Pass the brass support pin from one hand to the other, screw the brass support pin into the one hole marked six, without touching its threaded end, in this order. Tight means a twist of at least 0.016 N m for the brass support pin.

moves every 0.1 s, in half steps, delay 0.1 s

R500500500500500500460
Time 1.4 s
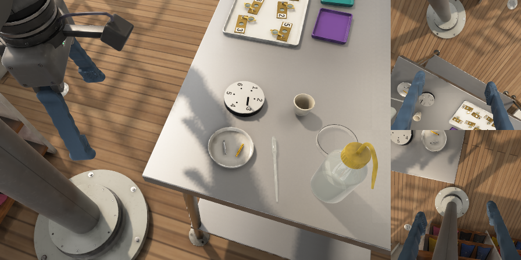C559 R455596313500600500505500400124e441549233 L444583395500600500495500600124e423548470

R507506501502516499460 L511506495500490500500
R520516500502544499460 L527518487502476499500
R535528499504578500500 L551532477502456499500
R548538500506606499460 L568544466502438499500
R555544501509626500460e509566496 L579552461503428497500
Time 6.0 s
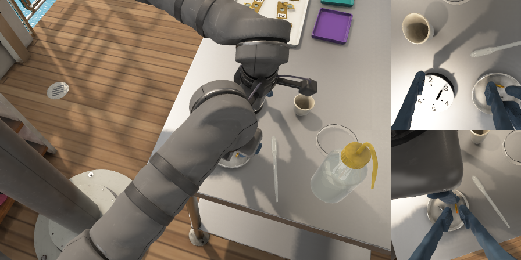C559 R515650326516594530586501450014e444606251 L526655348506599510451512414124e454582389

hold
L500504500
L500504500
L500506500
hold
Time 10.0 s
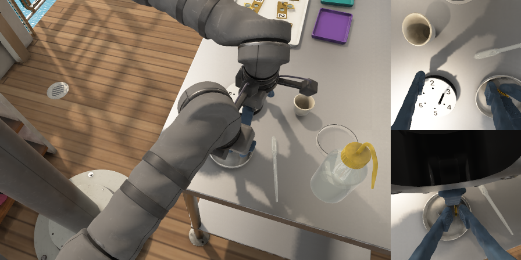C559 R516656328525593526587491452014e443607251 L528657349506599510451511414124e454583388

hold
hold
hold
R500500500500500500486
hold
hold
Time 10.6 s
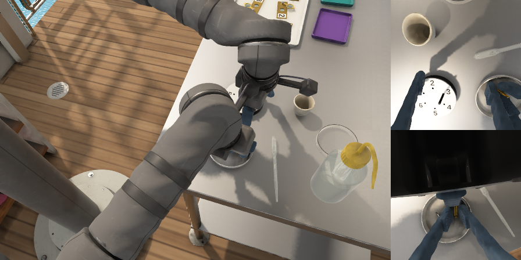C559 R517657328525593526587491452014e443608251 L528657349506599510451511414124e454583388

hold
hold
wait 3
L501490502
R500498500 L503476505
R500488500 L505462506
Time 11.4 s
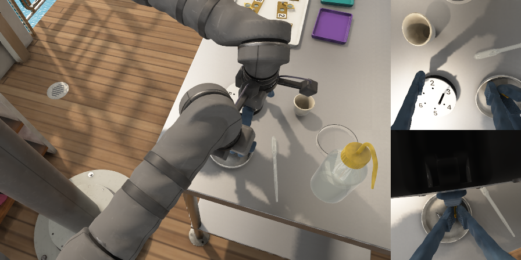C559 R517657328525593526587491452003e443608251 L528657349506599510451512414124e454583388

R500476500503498501500 L506454508498498501460
R499460503516490501500 L505446506487494501460
R499450503532480503500 L504436505472490502460
R497442503547472502500 L498432496451484503500
R496440502554470502500 L490432487434478506500
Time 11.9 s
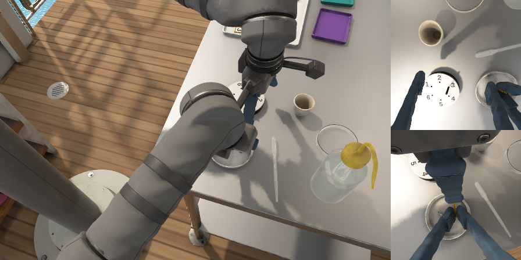C559 R516651329523591534589495455003e443607249 L529647350506600505453507412124e456578394

R495438498556470498500 L479436474425474508460
R491438495557470496500 L473438464420474513460
R491438491558472493500 L467440456419476515460e469586591
R492438488559474490500 L462442451421476519468e462598570
R491438486561476489500 L460442450420478522500e456606553
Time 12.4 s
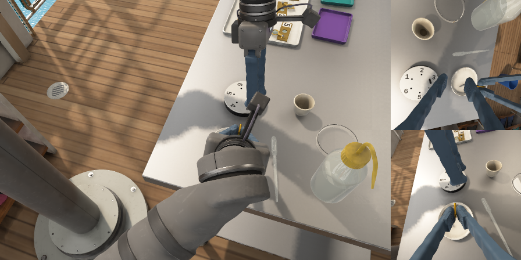C559 R515638328512570571597507477003e437612242 L524633345504590456469459414029e453587419

R489438485563476489500 L457442449420480523500e452610535
R489438485562478487500 L458442451420482526500
R491440484560482486500 L459444453422486527500
R491448486551488487500 L465454461435490526500
R493462490540492491500 L473464470449494519500
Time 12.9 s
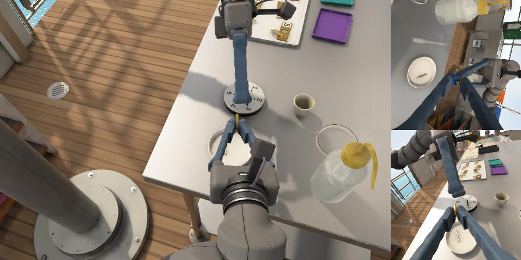C559 R513626325503536593600505495003e432619242 L516622335502557418489418443018e443609426

R496478495523494494500 L485478481470496512500
R497490499
hold
L500500500498500501500
L500502500498500501500
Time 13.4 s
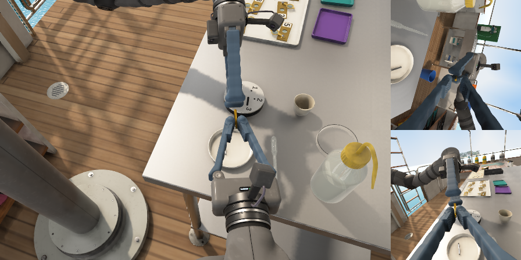C559 R512620324499514599600500501003e431621244 L512616330501532405500405468018e438618425

hold
L499502498498500501500
L498504492491500500500
L498508486487500500500
L499510478487500500500
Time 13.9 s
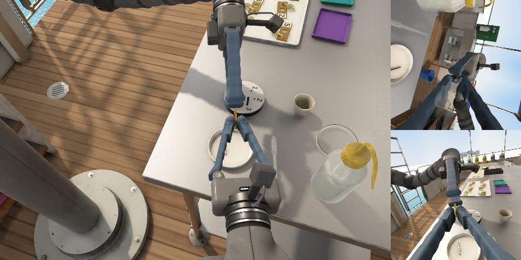C559 R512620324499514599600500501003e432621244 L512616330500530405500405470018e438619424

L500506476
L501504478
L499504483
L499504489
L499502494
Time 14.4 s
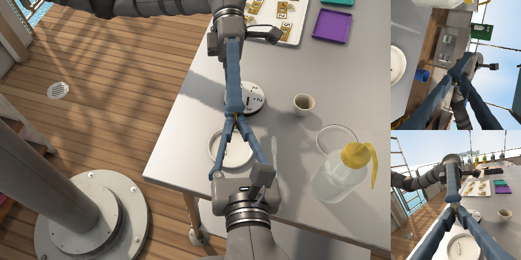C559 R512620324499514599600500501003e432621244 L512617326500524403500403476018e437622421

hold
hold
hold
L502500499500500500482
hold
hold
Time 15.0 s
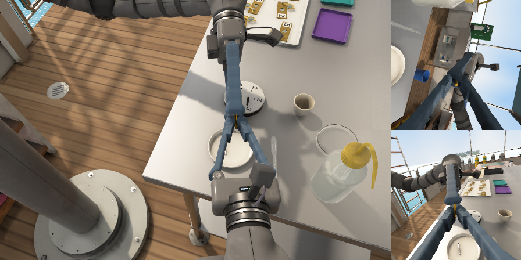C559 R512620324499514599600500501003e432621244 L512618325500525403500403475018e437622420

L500500500
hold
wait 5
R500500500500500500516
hold
hold
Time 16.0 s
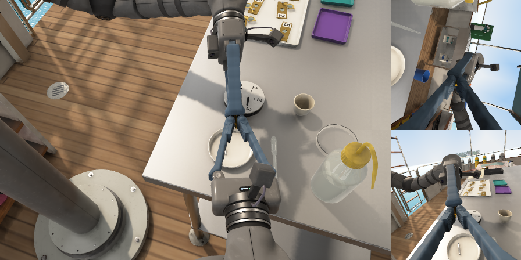C559 R512620324499514599600500501003e432621244 L512618325500525403500403475004e437622420

hold
hold
hold
R501502488 L499500503
R501508469 L499498507
R501508455498500501500 L502502519507496510500
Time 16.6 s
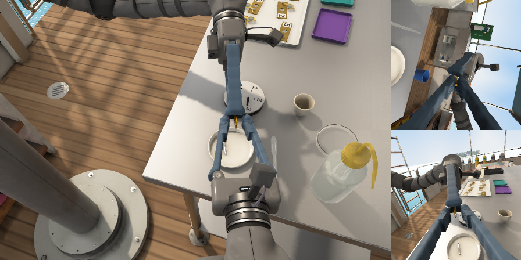C559 R512620324499514599600500501022e432621244 L512618325500525403500403475004e437622420

R500504456496500500500 L508508536519492527500
R500496458491500500500 L513516556537482547500e519458536
R500490456487500500500 L517522576552472564500
R499486450483500501500 L519526590560462574500
R500484447480500500500 L523528597564452576500
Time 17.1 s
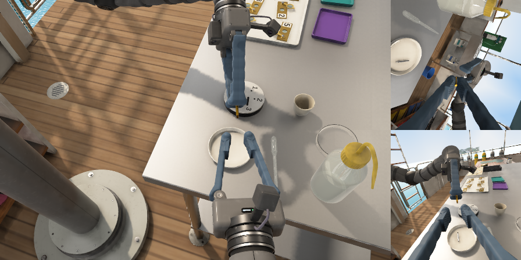C559 R512620314499518598600500501022e431618239 L513620333501541409524411461004e439617426

R500486447480500500500 L523530602567444573500
R502486446482500499500 L523528602567436568500
R501488445482500499500 L523528602568430561500
R499486445482500499500 L521530598567424555500
R499486445480500500500 L519538588567420546500
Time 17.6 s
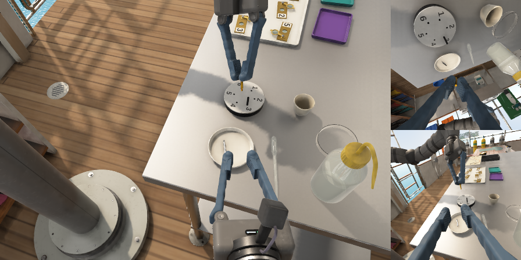C559 R512617303499531595600500501022e431610232 L518626354502578438579461453004e446598432

R500486447480500500500 L516550572567416540500
R502486446480500500500 L510566550567414531500
R501488445482500499500 L506580532567410522500e526462433
R501490449485500500500 L501582517558424511500e521470435
R499496461487500500500 L502570508539450504500e513480452
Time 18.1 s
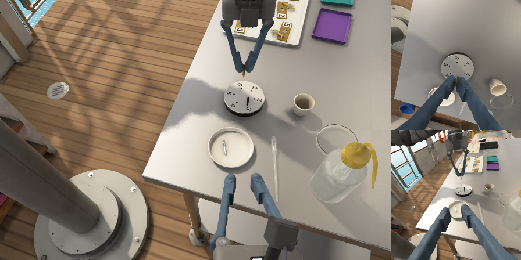C559 R513614291500544590600500501022e431602226 L521638369500598483600501503004e452586425

R499498474491498500500 L500548504520476500500e506494475
hold
R501500493498500501500
L499502498
hold
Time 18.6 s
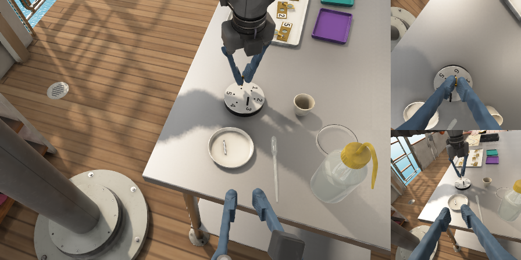C559 R513614286499550587600500501022e431598224 L521647370500600501597499526003e453584419

hold
L500502500
L497506503
L497508503
L499510503
L502510499
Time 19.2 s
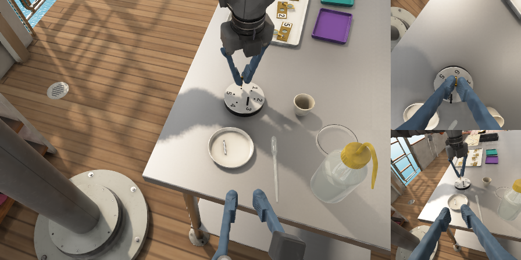C559 R513614286499550587600500501022e431598224 L521648371500600501597499526004e453584420

L501508497
L501506497
L501506497
hold
L501504497
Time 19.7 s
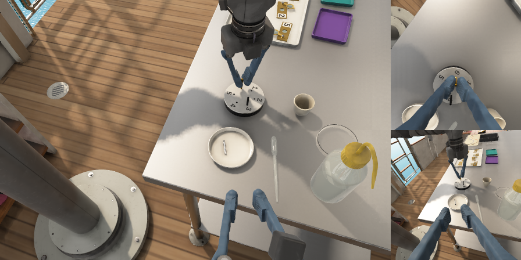C559 R513614286499550587600500501022e431598224 L521650370500600501597499526004e453585419

L499504498
L501504497
L500500500
hold
hold
hold
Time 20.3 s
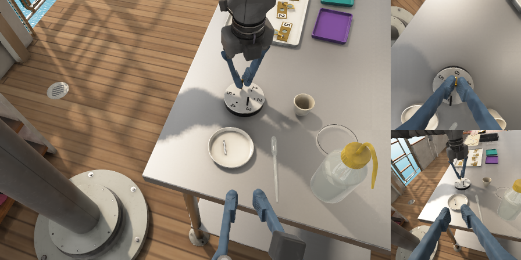C559 R513614286499550587600500501022e431598224 L521650370501600501597499526004e453585419

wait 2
L499500498499548503500
L499500498499596503500
L499500498499636503500
L500500500498646501500
L500500500498648501500
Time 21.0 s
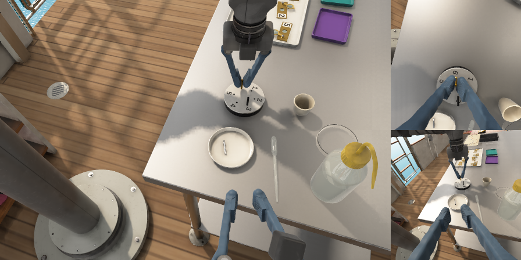C559 R513614286499550587600500501022e431598224 L521650370499600500599501483003e454583419

L500500500499648498500
L500500500499650498500
L500500500499650498500
L500500500500650500500
L500500500500648500500e501488502
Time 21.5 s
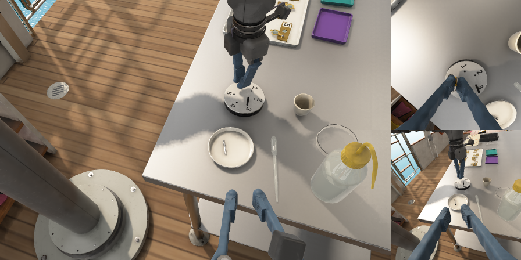C559 R513614286499550587600500501022e431598224 L521650370500600500540500408004e454578420

L500500500498648501500
L500500500498650501500
L500500500498650501500
L500500500499650498500
L500500500499648498500
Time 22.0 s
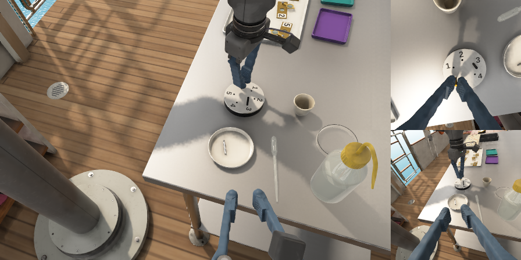C559 R513614286499550587600500501022e431598224 L521650370499600500428499431004e454575419

L502500499500648500500
L502500499500648500500
L502500499500650500500
L502500499498650501500
L502500499498650501500
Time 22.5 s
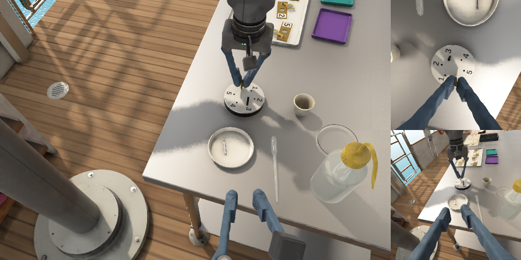C559 R513614286499550587600500501022e431598224 L521651370500600500405500533003e455571419

L502500499500650500500
L501500497499642498500
L502498499500600500500
L500496500500552500500
hold
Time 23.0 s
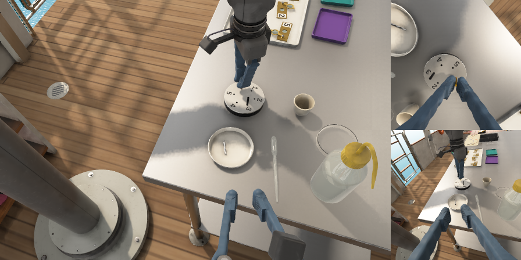C559 R513614286499550587600500501022e431598224 L521651370499600500480500598004e455568418

hold
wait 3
L500494500
L500492500
hold
hold
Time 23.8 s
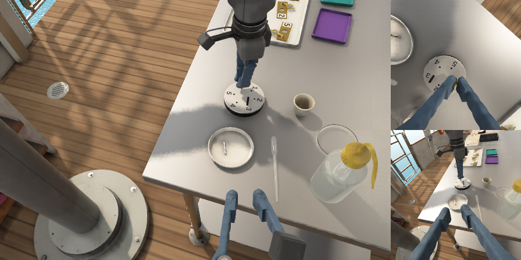C559 R513614286499550587600500501022e431598224 L521651370499600500487500599004e455568418

hold
L500494500500500500510
L500494500500500500503
L500494500500492500500
L500496500500452500500e500510504
L500498500500404500500
L498506501500366500500
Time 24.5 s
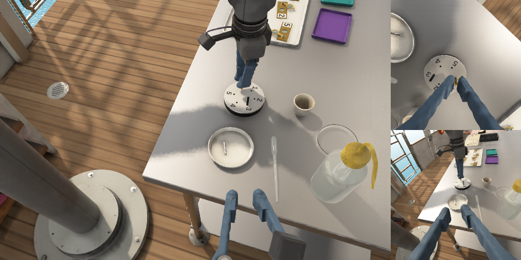C559 R513614286499550587600500501022e431598224 L521649370500600500480500598008e455568418

L498508501502352499500
L497506499500350500500
L497506499501350502500
L500504500500348500500
L500502500500348500500
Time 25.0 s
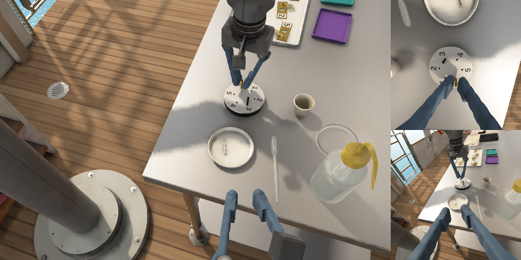C559 R513614286499550587600500501022e431598224 L521650370500600500410500543008e455571419

L500502500502348499500
L500502500500350500500
L500502500501350502500e498522501
L500500500500348500500e499524503
L501500502501348502500
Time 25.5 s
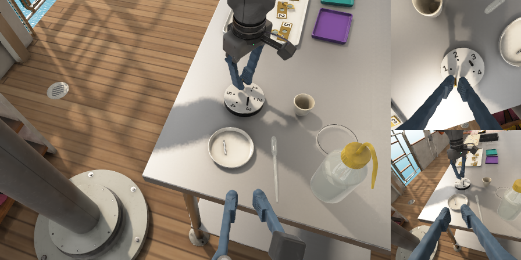C559 R513614286499550587600500501022e431598224 L521651370500600500429499429008e454574419

L500500500502348499500
L500500500502350499500
L500500500502350499500
L500500500500348500500
L500500500500348500500
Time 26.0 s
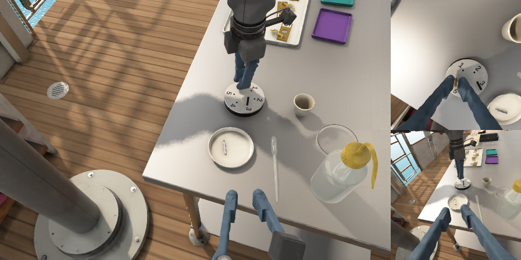C559 R513614286499550587600500501022e431598224 L521651370500600500532500405008e454579420

L498502501501348502500
L500500500501350502500e497526495
L500500500501350502500e497528493
L500500500502350499500
L500500500502348499500
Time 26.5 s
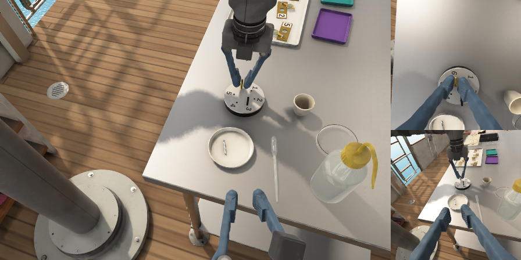C559 R513614286499550587600500501022e431598224 L521651370499600500599501488008e453583419

L500500500502348499500e498512496
L500500500500348500500
L500500500500358500492
L499502498500398500500
hold
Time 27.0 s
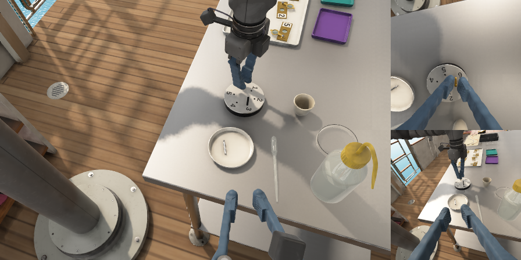C559 R513614286499550587600500501022e431598224 L521651370500600500555500583008e453587419

hold
L500500500
hold
L500500500500508500500
L500500500500550500500
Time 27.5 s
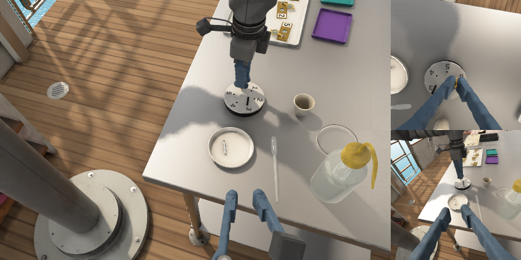C559 R513614286499550587600500501022e431598224 L521651370500600500534500594003e453588418

L500500500500598500500
L500500500500634500500
L500500500500646500500
L500500500500650500500
L500500500500650500500
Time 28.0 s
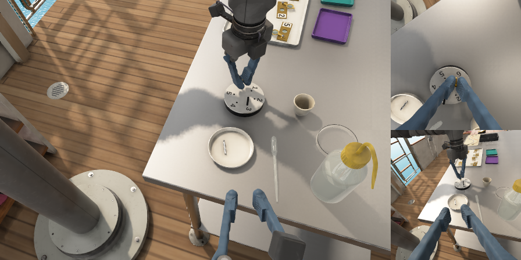C559 R513614286499550587600500501022e431598224 L521651370500600500590500543003e453585419

L500500500500650500500
L500500500500650500500
L500500500500652500500
L500500500500652500500
L500500500500652500500
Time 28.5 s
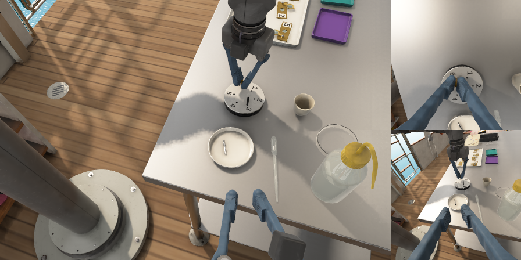C559 R513614286499550587600500501022e431598224 L521651370499600500578501438003e454579419

L500500500500650500500
L500500500497650499500e501488502
L500500500497650499500e501490502
L500500500498652501500e500490500
L502500499500652500500
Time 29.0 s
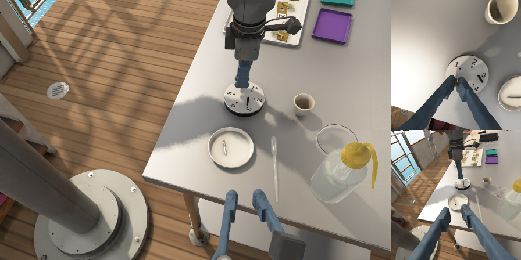C559 R513614286499550587600500501022e431598224 L521651370499600500479500402003e454576419

L502500499500652500500
L500500500497650499500
L500500500497652499500
L500500500497652499500
L500500500500652500500
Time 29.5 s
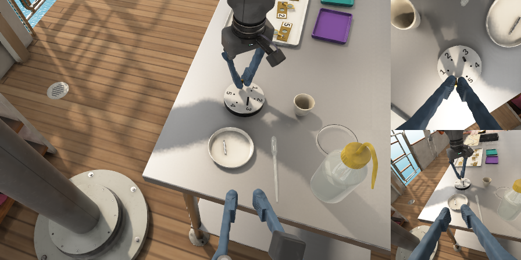C559 R513614286499550587600500501022e431598224 L521651370500600500406499466004e455572419

L499500498500650500500
L499500498500650500500
L499500498500650500500
L500500500500652500500
L500500500500644500500
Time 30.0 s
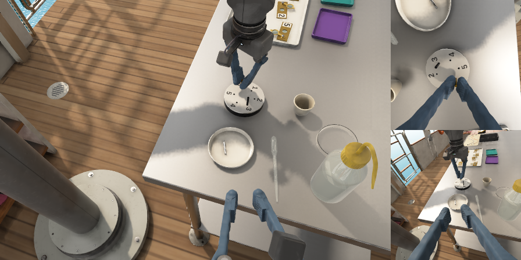C559 R513614286499550587600500501022e431598224 L521651370500600500436500577003e455569418

L500500500500602500500
L500500500500554500500
hold
hold
hold
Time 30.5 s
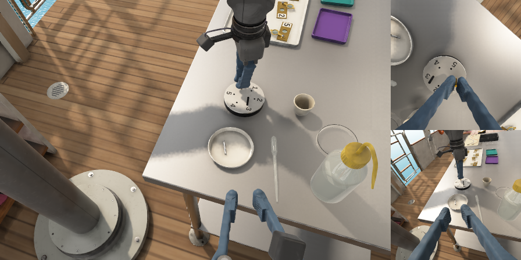C559 R513614286499550587600500501022e431598224 L521651370500600500487500599004e455568418

hold
hold
L500502500
hold
L500504500
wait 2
L500504500500500500510
L500504500500500500503
L500504500500474500500
L500502500500426500500
L500500500500382500500e500514504
L500500500500358500500e498516505
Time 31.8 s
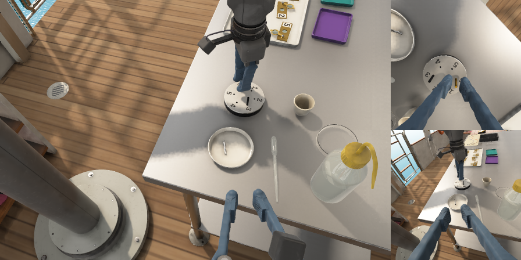C559 R513614286499550587600500501022e431598224 L521652370499600500473500596016e455568418

L500500500500350500500e498518505
L500498500500348500500
L500500500500348500500
L500500500502350499500
L500500500502350499500
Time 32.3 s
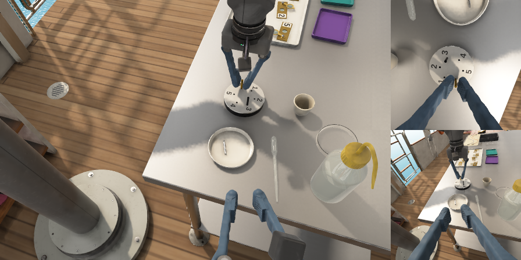C559 R513614286499550587600500501022e431598224 L521651370499600500402499521008e455571419

L500500500502348499500
L500500500500348500500
L500500500500348500500
L500500500500348500500
L500500500500350500500
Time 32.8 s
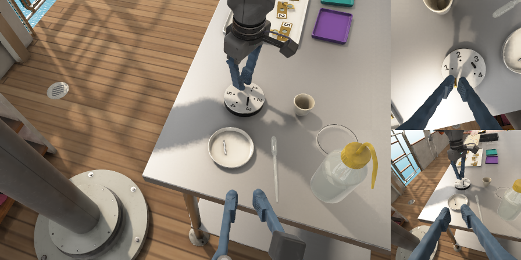C559 R513614286499550587600500501022e431598224 L521651370500600500429500429008e454574419

L500500500500350500500e498522501
L500500500501350502500e497524499
L500500500501348502500
L500502500503348501500
L500502500502348499500
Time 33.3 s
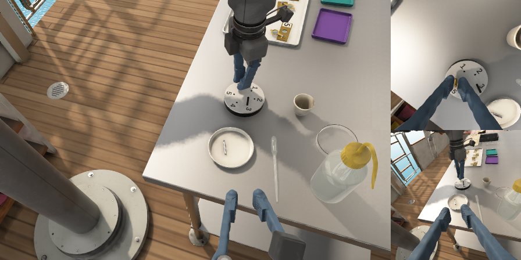C559 R513614286499550587600500501022e431598224 L521651370499600499543500410008e454578419

L500500500502350499500
L500500500500350500500
L500500500500348500500
L500500500501348502500
L500500500501348502500
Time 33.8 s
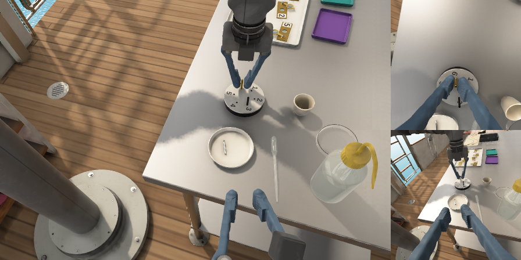C559 R513614286499550587600500501022e431598224 L521651370500600500600500499008e454582420

L500500500501350502500e497528493
L500500500502350499500
L500502500502376499492
L500500500502422499500
hold
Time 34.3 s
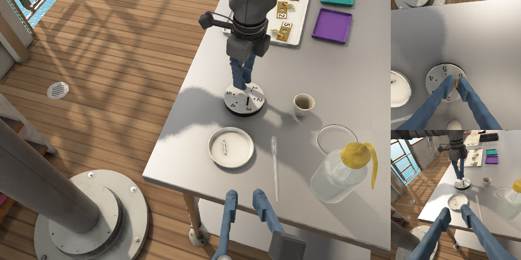C559 R513614286499550587600500501022e431598224 L521651370500600500548500588008e453587418

hold
L500500500500526500500
L500500500498574501500
L500500500498618501500
L500500500500642500500
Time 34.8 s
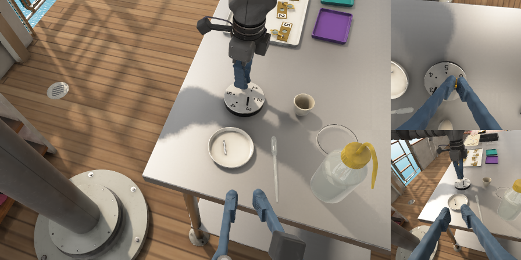C559 R513614286499550587600500501022e431598224 L521652370500600500541500591003e453587418

L500500500500650500500
L500500500500652500500
L500500500500652500500
L500500500499650498500
L500500500499650498500
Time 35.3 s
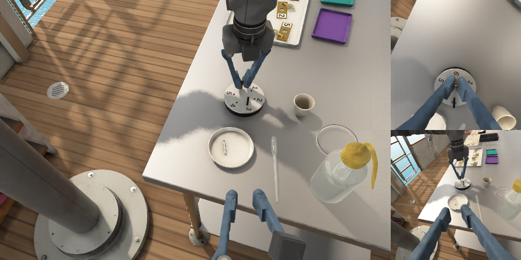C559 R513614286499550587600500501022e431598224 L521652370499600500600501500003e454582419

L500500500499650498500
L500500500500652500500
L500500500500652500500e502486499
L500500500500652500500e501488497
L500500500499650498500
